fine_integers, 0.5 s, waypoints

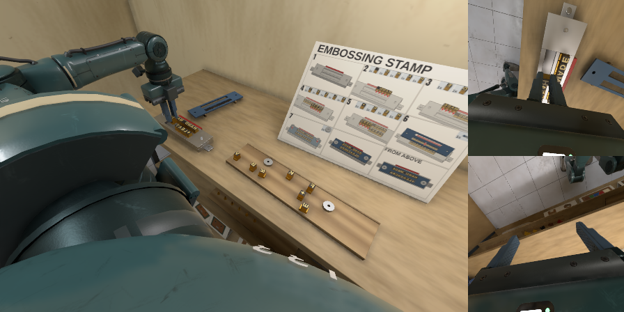R 260 -404 257, 0 0 -100, 0 100 0, 110. L 272 599 66, 0 -1 -100, 99 16 -1, 13. Base. Head 49 47. Camera 81 61 442, 45 52 -73, 76 -65 0
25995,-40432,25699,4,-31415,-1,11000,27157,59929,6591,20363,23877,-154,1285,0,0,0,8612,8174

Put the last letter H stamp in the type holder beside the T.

25988,-40437,25696,6,-31412,5,11000,27300,59948,6125,20301,23989,-161,0,-9,11,1,8607,8175
